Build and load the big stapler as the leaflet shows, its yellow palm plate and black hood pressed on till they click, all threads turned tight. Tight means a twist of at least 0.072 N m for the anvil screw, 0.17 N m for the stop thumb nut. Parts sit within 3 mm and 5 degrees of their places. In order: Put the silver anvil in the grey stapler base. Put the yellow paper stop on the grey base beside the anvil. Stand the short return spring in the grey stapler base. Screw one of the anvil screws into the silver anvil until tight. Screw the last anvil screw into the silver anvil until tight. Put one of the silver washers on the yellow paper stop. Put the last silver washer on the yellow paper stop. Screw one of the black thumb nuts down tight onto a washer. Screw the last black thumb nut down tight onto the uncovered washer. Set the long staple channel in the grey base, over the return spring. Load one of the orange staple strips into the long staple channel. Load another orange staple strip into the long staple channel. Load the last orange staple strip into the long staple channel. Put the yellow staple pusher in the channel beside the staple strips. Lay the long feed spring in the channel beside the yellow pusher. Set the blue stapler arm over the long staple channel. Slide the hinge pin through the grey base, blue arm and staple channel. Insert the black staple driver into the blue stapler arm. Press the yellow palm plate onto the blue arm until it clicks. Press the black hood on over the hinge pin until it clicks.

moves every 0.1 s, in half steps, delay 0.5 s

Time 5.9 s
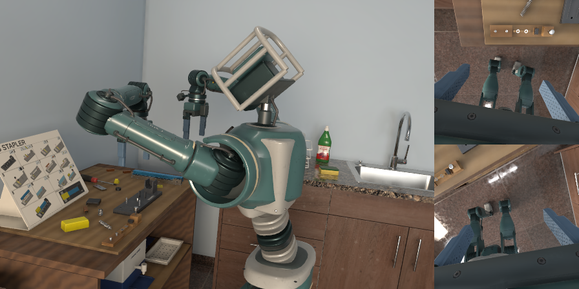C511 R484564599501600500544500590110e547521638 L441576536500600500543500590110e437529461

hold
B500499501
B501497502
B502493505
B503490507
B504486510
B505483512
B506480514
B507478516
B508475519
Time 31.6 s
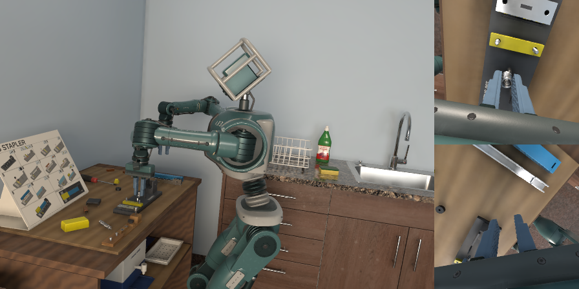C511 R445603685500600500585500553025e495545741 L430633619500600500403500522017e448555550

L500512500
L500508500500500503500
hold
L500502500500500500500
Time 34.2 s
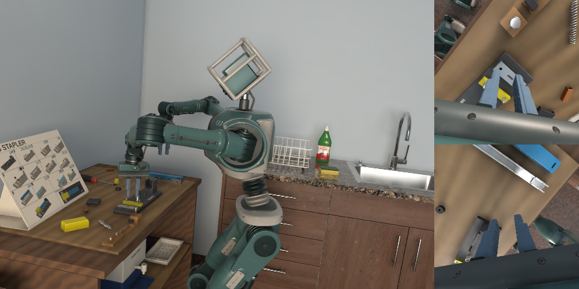C511 R445603685500600500585500553025e495545741 L429624587499600501408499462022e456548524

L501532400498442499500
L501532417500452500500
L499526443500468500500e528508478
L499518470498482499500
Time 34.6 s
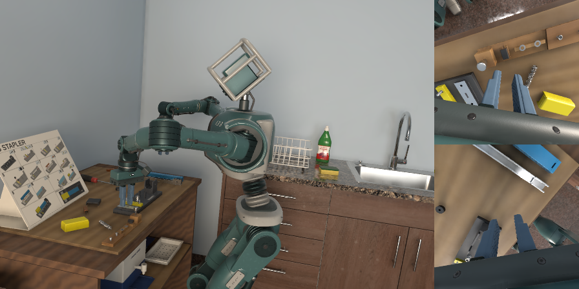C511 R445603685500600500585500553025e495546741 L429624562499600501437500422019e468547505

L500508490
L500504497
hold
L500500500
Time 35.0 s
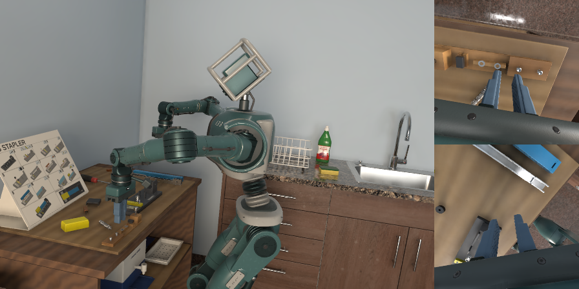C511 R445603685500600500585500553025e495546741 L430631542499600501473500404019e480551493

L500500500
L498506499
L496512495
L497520493
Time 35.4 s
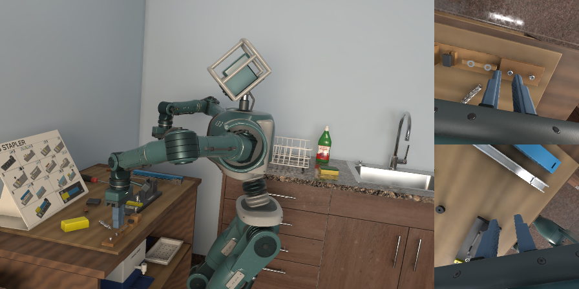C511 R445603685500600500585500553025e495546741 L430633539500600500478500402019e482551492

L497526493
L498522496
L498514499
hold
L500502500
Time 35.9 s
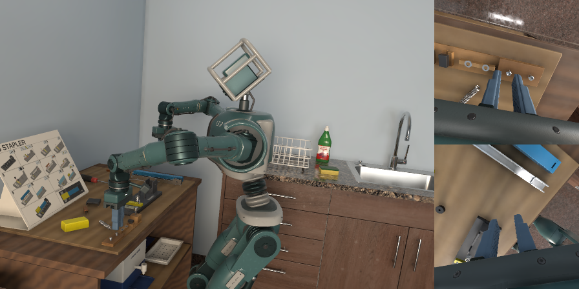C511 R445603685500600500585500553025e495546741 L429635538500600500478500402019e482552492

L500500500500500500481
hold
hold
hold
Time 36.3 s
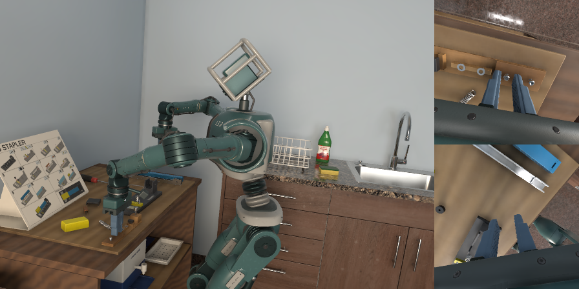C511 R445603685500600500585500553025e495546741 L429639538500600500478500402019e481554492

hold
hold
L499490504500496500500
L498478513500490500500
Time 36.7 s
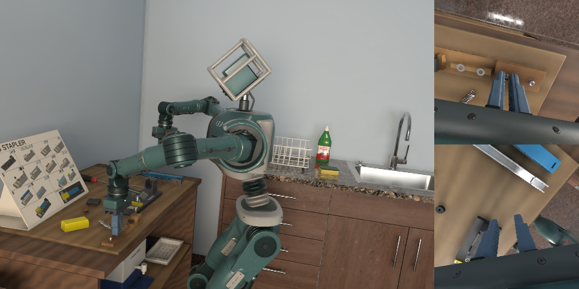C511 R445603685500600500585500553025e495546741 L429639538500600500478500402008e481554492

L492468539500472500500
L488464565500450500500
L482468593500430500500e443480552
L478478612501416498500e432476570
L474484617501410498500e431486578
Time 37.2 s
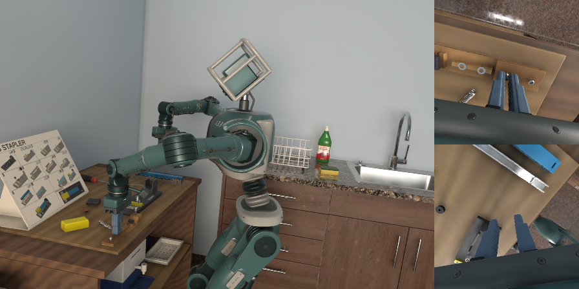C511 R445603685500600500585500553025e495546741 L429637538500600500480500402008e481554492

L476488618500410500500e436492585
L477492617500410500500e440494593
L477498617500410500500e449498594
L479508604500420500500
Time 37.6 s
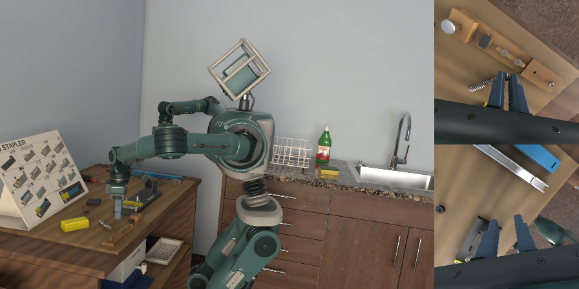C511 R445603685500600500585500553025e495545741 L426630555500600500522500402008e473550499

L484516587502434501500
L489520556502456501500
L495518528502478501500
L499512509
